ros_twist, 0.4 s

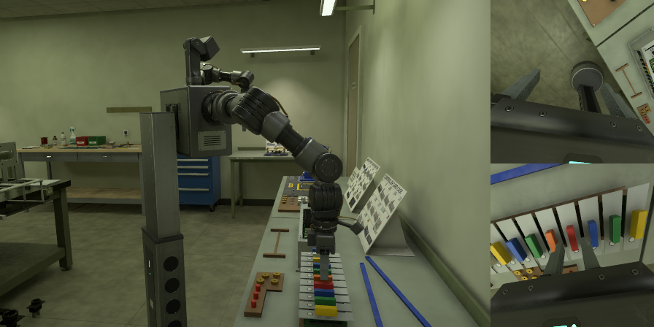R 103 -751 160, 0 0 -100, -62 -78 0, 30. L 521 361 478, 0 0 -100, 0 -100 0, 110. Base. Camera -549 -1491 605, 48 86 -15, 87 -49 -2

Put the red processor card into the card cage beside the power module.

right_twist: {linear: {x: -0.003, y: 0.001, z: -0.045}, angular: {x: 0.00, y: 0.00, z: 0.00}}
right_gripper: {position: 0.030}
left_twist: {linear: {x: 0.000, y: 0.000, z: 0.000}, angular: {x: 0.00, y: 0.00, z: 0.00}}
left_gripper: {position: 0.110}
cmd_vel: {linear: {x: 0.000, y: 0.000}, angular: {z: 0.000}}
